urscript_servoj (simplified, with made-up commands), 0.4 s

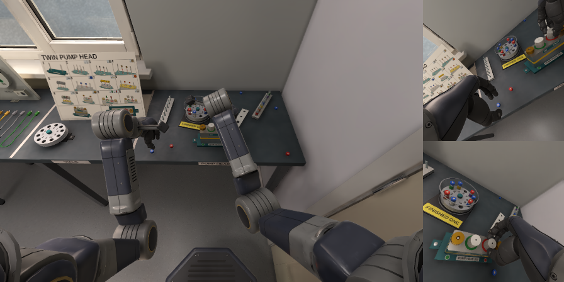R joints -28 43 4 73 -28 -87 38, 601 -41 110, 0 0 -100, 94 -35 0, 17, tips 12 31 124, 27 61 125, 6 64 126, -10 43 56, -22 42 51. L joints -6 24 11 110 -1 -97 -6, 499 211 133, -1 0 -100, -100 1 1, 29, tips 15 -25 124, 24 -69 125, 6 -69 126, -10 -40 66, -22 -39 60. Torso joints 582. Base. Head 0 52. Camera 109 2 636, 61 0 -79, 0 -100 0
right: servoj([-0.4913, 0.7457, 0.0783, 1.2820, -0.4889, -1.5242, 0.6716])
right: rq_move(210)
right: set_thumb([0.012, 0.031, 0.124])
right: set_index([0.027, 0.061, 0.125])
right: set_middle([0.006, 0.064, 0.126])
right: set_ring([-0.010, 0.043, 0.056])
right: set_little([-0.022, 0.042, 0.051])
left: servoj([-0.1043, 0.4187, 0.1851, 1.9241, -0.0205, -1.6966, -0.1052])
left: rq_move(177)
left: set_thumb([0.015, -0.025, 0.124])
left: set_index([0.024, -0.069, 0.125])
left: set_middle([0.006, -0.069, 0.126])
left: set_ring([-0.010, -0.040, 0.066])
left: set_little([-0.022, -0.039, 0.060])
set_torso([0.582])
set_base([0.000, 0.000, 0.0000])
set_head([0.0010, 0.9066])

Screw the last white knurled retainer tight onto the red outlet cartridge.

right: servoj([-0.4902, 0.7504, 0.0797, 1.2754, -0.4914, -1.5271, 0.6727])
right: rq_move(178)
right: set_thumb([0.014, 0.024, 0.124])
right: set_index([0.026, 0.070, 0.125])
right: set_middle([0.006, 0.069, 0.126])
right: set_ring([-0.010, 0.041, 0.060])
right: set_little([-0.021, 0.040, 0.053])
left: servoj([-0.1041, 0.4191, 0.1852, 1.9232, -0.0205, -1.6962, -0.1053])
left: set_thumb([0.015, -0.024, 0.124])
left: set_index([0.024, -0.068, 0.125])
left: set_middle([0.006, -0.068, 0.126])
left: set_little([-0.021, -0.039, 0.060])
set_base([0.000, 0.000, -0.0001])
